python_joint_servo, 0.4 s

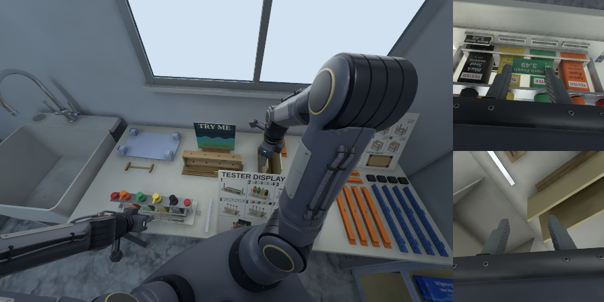R joints -26 17 -56 117 -5 44 -54, 349 -358 212, 0 0 -100, 50 -87 0, 55. L joints 37 36 34 141 -129 26 -99, 364 168 116, 38 -23 -89, 50 86 -1, 47. Torso joints 592. Base. Head -25 52. Camera 41 -31 798, 56 -26 -79, -42 -91 0
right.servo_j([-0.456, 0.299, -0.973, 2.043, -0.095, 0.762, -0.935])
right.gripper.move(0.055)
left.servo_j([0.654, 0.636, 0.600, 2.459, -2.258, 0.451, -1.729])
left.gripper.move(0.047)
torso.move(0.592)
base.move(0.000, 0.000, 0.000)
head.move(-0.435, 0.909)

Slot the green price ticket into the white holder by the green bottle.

right.servo_j([-0.457, 0.297, -0.974, 2.046, -0.097, 0.760, -0.934])
left.servo_j([0.702, 0.839, 0.531, 2.312, -2.408, 0.481, -1.755])
left.gripper.move(0.041)
head.move(-0.433, 0.909)
